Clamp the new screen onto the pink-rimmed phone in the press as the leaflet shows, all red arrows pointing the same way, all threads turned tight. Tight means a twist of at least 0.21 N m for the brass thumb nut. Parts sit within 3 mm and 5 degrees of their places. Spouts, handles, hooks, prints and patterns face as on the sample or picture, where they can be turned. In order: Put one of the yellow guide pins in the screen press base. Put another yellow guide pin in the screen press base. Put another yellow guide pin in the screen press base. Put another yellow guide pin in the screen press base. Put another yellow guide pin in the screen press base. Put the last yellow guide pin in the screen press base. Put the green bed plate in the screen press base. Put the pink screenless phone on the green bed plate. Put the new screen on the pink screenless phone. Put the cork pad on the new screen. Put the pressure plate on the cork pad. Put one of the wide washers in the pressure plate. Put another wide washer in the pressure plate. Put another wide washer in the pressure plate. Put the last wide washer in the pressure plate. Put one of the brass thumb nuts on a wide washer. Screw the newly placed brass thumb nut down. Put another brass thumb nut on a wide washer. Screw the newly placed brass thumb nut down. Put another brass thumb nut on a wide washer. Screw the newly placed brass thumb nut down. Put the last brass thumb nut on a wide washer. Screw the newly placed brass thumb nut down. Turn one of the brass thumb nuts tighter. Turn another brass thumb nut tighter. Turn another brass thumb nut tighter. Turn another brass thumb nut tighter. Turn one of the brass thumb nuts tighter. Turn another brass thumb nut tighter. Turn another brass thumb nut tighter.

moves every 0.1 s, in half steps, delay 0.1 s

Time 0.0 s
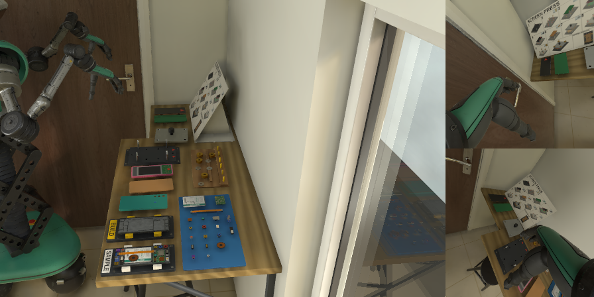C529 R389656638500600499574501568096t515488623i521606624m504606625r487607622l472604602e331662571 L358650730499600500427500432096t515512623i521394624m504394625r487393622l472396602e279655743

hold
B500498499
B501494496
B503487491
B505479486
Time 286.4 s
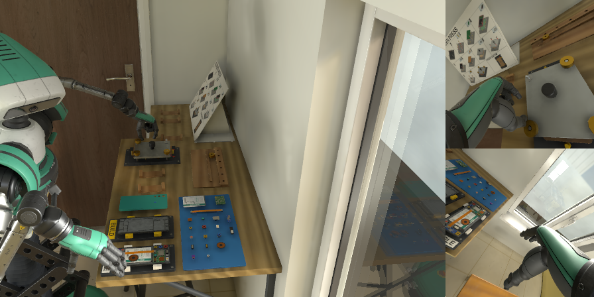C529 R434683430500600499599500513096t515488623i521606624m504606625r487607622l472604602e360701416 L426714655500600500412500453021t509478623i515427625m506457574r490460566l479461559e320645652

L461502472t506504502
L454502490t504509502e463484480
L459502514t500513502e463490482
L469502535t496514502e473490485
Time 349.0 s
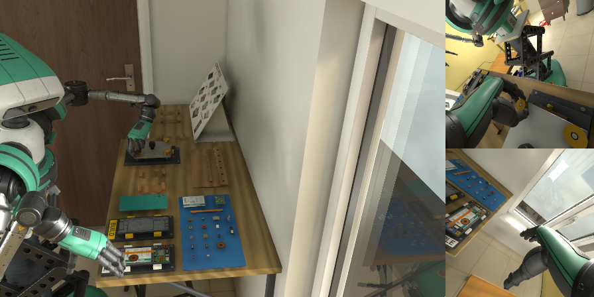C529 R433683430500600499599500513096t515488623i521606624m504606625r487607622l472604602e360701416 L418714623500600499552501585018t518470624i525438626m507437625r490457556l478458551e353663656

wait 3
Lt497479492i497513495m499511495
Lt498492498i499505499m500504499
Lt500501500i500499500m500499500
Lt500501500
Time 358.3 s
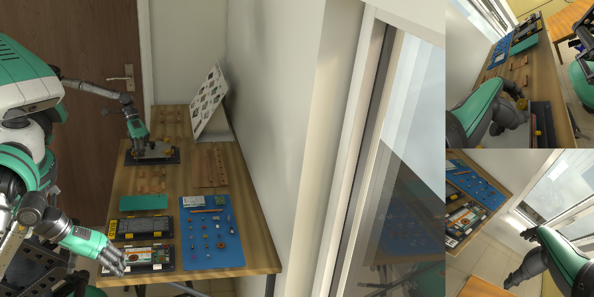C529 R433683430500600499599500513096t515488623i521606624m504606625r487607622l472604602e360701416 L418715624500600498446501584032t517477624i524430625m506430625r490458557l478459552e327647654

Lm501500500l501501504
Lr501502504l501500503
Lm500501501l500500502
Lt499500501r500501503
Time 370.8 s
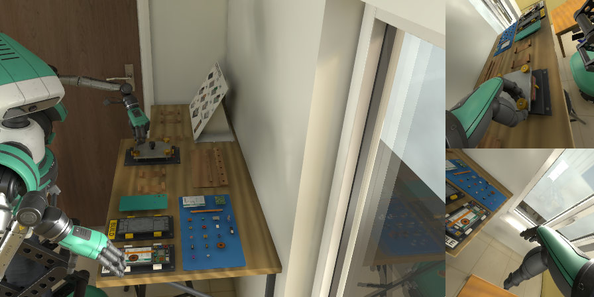C529 R434683430500600499599500513096t515488623i521606624m504606625r487607622l472604602e360701416 L414714650500600500441500581023t515471624i525432626m506433626r490457556l478458551e323646653

Lt500508500i499494500m500493499r500503503l500500503
Lt500506500i499497500r500502506l500501504
Lm500499500r500501504l501503504
Li500501500r500500503l501502505
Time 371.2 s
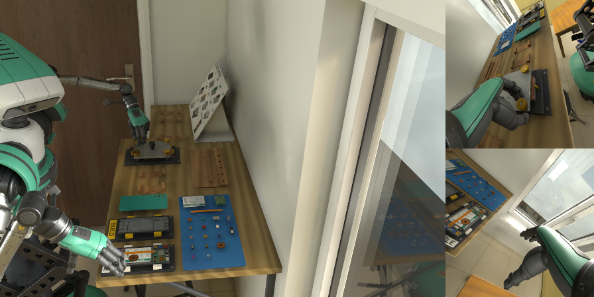C529 R433683430500600499599500513096t515488623i521606624m504606625r487607622l472604602e360701416 L414714650500600500441500581037t514479624i524427626m506426625r490460560l478459554e323646653

Lr500500502
Lr500500502
Lr500500502l500500502
L500494500r500500502
L500480500500498500500r500500502
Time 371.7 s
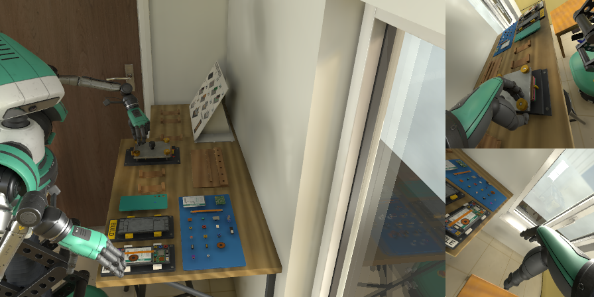C529 R433683430500600499599500513096t515488623i521606624m504606625r487607622l472604602e360701416 L414714650500600500441500581036t514479624i524427626m506427625r490460563l479461559e323646653

L504468500500492500500r500500502
L520468503500482500500
L534474503500472500500
L546484506500466500500
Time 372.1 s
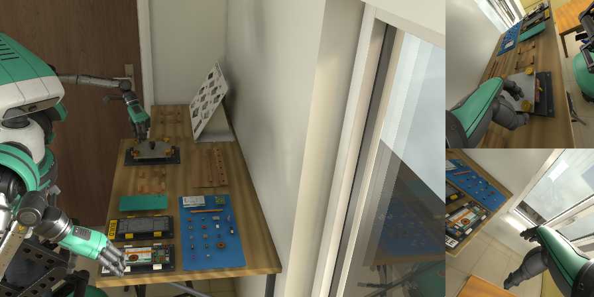C529 R433683430500600499599500513096t515488623i521606624m504606625r487607622l472604602e360701416 L416709650500600500436500577036t514479624i524427626m506427625r490460566l479461560e323645653

L554490506500462500500
L556496508500462500500
L556496508500462498500
L556498508500460498500
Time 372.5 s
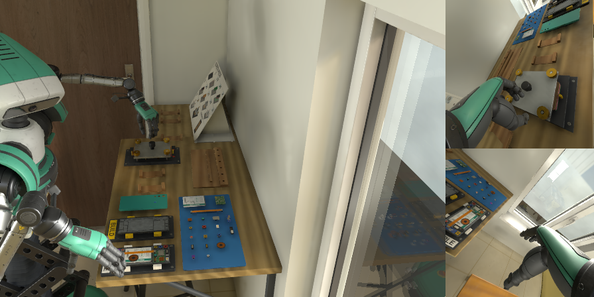C529 R433683430500600499599500513096t515488623i521606624m504606625r487607622l472604602e360701416 L426707652499600500419499558036t514479624i524427626m506427625r490460566l479461560e327647654

L556502506500460500500
L556504506500462500500
L552508506500464500500
L542516506500468498500
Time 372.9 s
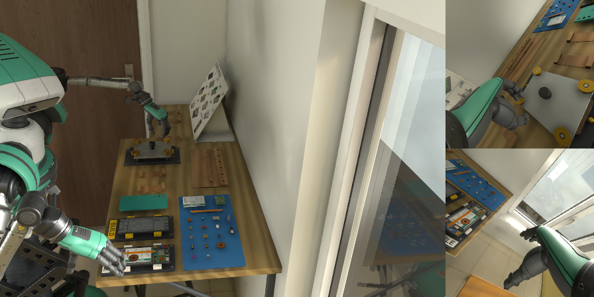C529 R433683430500600499599500513096t515488623i521606624m504606625r487607622l472604602e360701416 L438707653499600500406499533036t514479624i524427626m506427625r490460566l479461560e333650656

L530522505500476498500
L514528503
L504528500500496500500
hold
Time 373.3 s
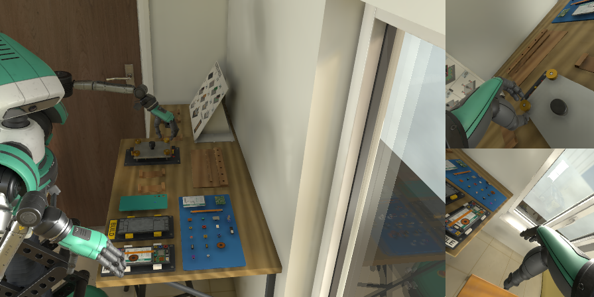C529 R433683430500600499599500513096t515488623i521606624m504606625r487607622l472604602e360701416 L445712654500600500401500516036t514479624i524427626m506427625r490460566l479461560e337654656

L498504500
hold
hold
hold
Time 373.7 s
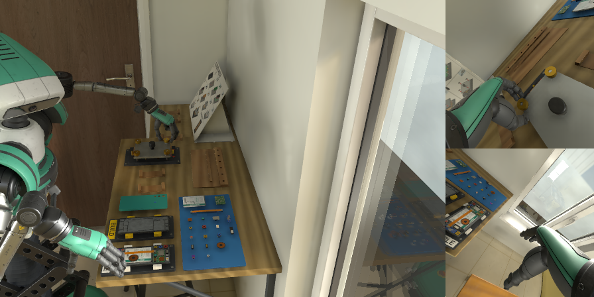C529 R433683430500600499599500513096t515488623i521606624m504606625r487607622l472604602e360701416 L445714654500600500401500516036t514479624i524427626m506427625r490460566l479461560e338654656

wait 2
L502502498t501496500i500505500m500504500
L504504494t501495500i500506500m500505500
Li500506500m500505500
Lt500496500i500506500m500505500
Lt500496500i500506500m500505500
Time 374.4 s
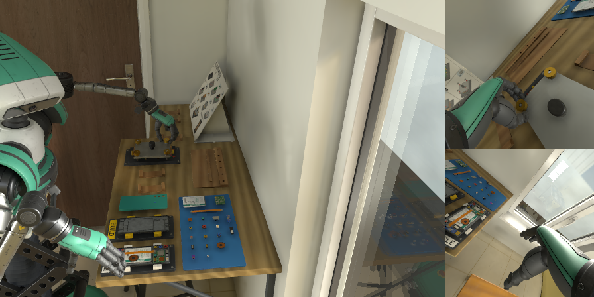C529 R433683430500600499599500513096t515488623i521606624m504606625r487607622l472604602e360701416 L445715653500600500401500516027t515475624i524433626m506432625r490460566l479461560e338654656

Lt500496500i500506500m500505500
Lt500499500i500502500m500501500
L500500500500502500500t501489497i499507497m500505497r500500499l500500499
L500500500500512500500t502479493i498511496m500510495r500500497l501500497
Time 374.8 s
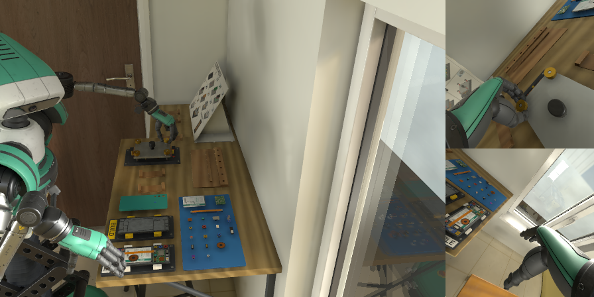C529 R434683430500600499599500513096t515488623i521606624m504606625r487607622l472604602e360701416 L445714653500600500401500516022t515473625i524437626m506435626r490460566l479461560e338654656

L500500502500522500500t503472489i497515494m499513494
L500498502500532500500r500500497
L500498500500536500500i497516495m500513495r500500497l501500497
L500498500500534500500t500474490
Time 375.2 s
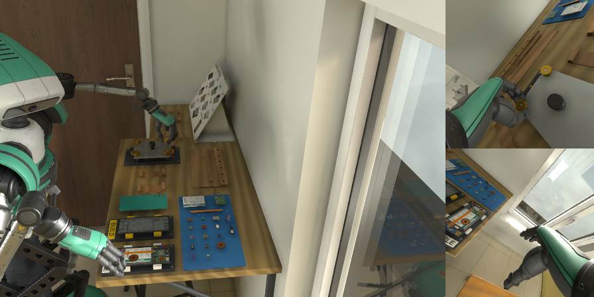C529 R433683430500600499599500513096t515488623i521606624m504606625r487607622l472604602e360701416 L445715653500600500405500530018t517470624i524437625m505437625r490460563l479461557e340656657

L500498500500530500500r500500497
L498498500500526500500t497474490r500500497l500500498
L498498498500522500500
L498498498500520500500
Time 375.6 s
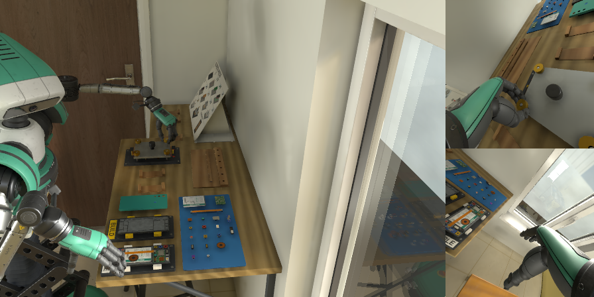C529 R434683430500600499599500513096t515488623i521606624m504606625r487607622l472604602e360701416 L445715654500600499413500550018t520470624i524437626m506438625r491460560l479461554e343658657

L498498500500520500500t495474490r499499498l500499498
L498498500502520500500
L498498500502520500500
L498498500500514500500t494474490r500498499l500499499
